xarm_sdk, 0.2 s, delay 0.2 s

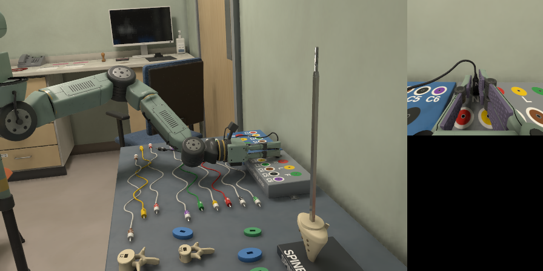R 964 -38 828, 100 0 -6, 0 -100 1, 15. Base. Camera 608 -1082 1221, 13 94 -30, 99 -16 -6
arm.set_servo_cartesian([963.7, -37.7, 827.8, 169.6, -86.5, 10.3])
arm.set_gripper_position(106)
base.move(0.0, 0.0, 0.0)

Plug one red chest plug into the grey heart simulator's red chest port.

arm.set_servo_cartesian([956.0, -37.6, 828.8, 169.6, -86.5, 10.3])
arm.set_gripper_position(184)
